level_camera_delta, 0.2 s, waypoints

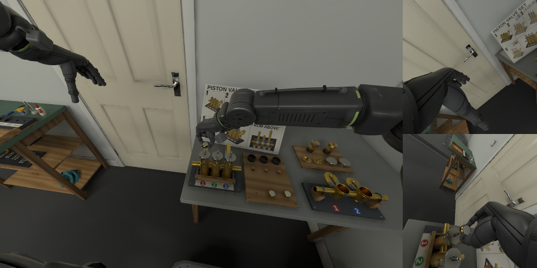R 14 361 339, 0 100 0, -79 0 62, 11, tips 13 22 104, 13 53 105, 5 38 53, -8 35 47, -18 35 43. L -302 175 361, 0 100 0, -15 0 -99, 81, tips 13 10 103, 18 -89 104, 3 -90 105, -11 -90 102, -24 -88 86. Base. Camera 560, 0 68 73, 100 0 0

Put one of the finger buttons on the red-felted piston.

R500509500500500500489t501513497i502488496r500499501l500500500 L500500500500500500500 B500500500
